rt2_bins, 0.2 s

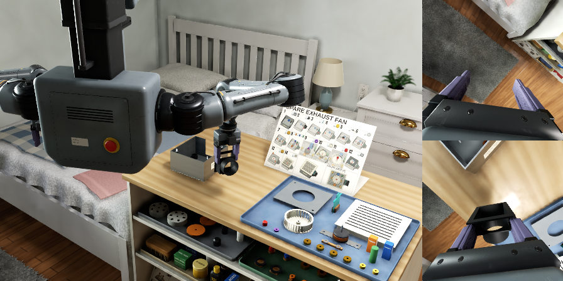R 405 -309 162, 0 0 -100, 59 -81 0, 68. L 331 401 182, 1 0 -100, 0 -100 0, 94. Base. Camera -1151 -533 1004, 88 16 -44, 19 -98 2

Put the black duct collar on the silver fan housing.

0 136 137 135 128 128 157 99 128 128 128 128 128 128 0 128 128 128
